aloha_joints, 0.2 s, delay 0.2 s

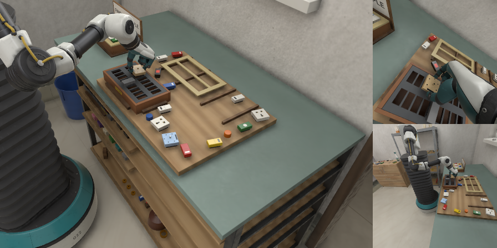R joints -11 38 109 28 -66 37, 388 -388 91, -8 20 -98, 93 -34 -15, 25, tips 16 19 124, 16 73 125, 6 45 63, -10 43 56, -22 42 51. Torso joints 438. Base. Camera -371 -1087 743, 63 39 -67, 56 -83 4
[-0.195, 0.663, 1.905, 0.489, -1.147, 0.644, 0.26, 0.016, 0.019, 0.124, 0.016, 0.073, 0.125, 0.006, 0.045, 0.063, -0.010, 0.043, 0.056, -0.022, 0.042, 0.051, 0.438, 0.000, 0.000, 0.000]

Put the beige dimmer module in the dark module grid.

[-0.161, 0.599, 1.898, 0.393, -1.213, 0.603, 0.10, 0.018, 0.040, 0.119, 0.017, 0.054, 0.121, 0.006, 0.045, 0.063, -0.011, 0.043, 0.055, -0.021, 0.041, 0.052, 0.438, 0.000, 0.000, 0.000]
